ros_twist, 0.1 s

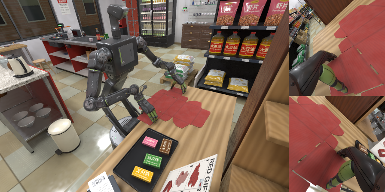R 413 -198 819, -7 1 -100, 100 2 -7, 96, tips 15 -12 123, 21 106 124, 3 106 126, -13 107 122, -28 104 102. L 447 216 817, -5 -2 -100, -100 3 5, 96, tips 15 12 123, 21 -106 124, 3 -106 125, -13 -107 122, -28 -104 102. Base. Camera 835 -783 1477, -50 66 -56, 82 57 -7

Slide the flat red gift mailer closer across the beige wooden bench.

right_twist: {linear: {x: 0.000, y: 0.000, z: 0.000}, angular: {x: 0.00, y: 0.00, z: 0.00}}
right_gripper: {position: 0.096}
right_thumb: {thumb_x: 0.000, thumb_y: 0.000, thumb_z: 0.000}
right_index: {index_x: 0.000, index_y: 0.000, index_z: 0.000}
right_middle: {middle_x: 0.010, middle_y: 0.001, middle_z: -0.006}
right_ring: {ring_x: 0.000, ring_y: 0.000, ring_z: 0.000}
right_little: {little_x: 0.000, little_y: 0.000, little_z: 0.000}
left_twist: {linear: {x: -0.115, y: 0.012, z: -0.001}, angular: {x: 0.02, y: 0.04, z: 0.16}}
left_gripper: {position: 0.096}
left_thumb: {thumb_x: 0.000, thumb_y: 0.000, thumb_z: 0.000}
left_index: {index_x: 0.000, index_y: 0.000, index_z: 0.000}
left_middle: {middle_x: 0.000, middle_y: 0.000, middle_z: 0.000}
left_ring: {ring_x: 0.000, ring_y: 0.000, ring_z: 0.000}
left_little: {little_x: 0.000, little_y: 0.000, little_z: 0.000}
cmd_vel: {linear: {x: 0.000, y: 0.000}, angular: {z: 0.00}}
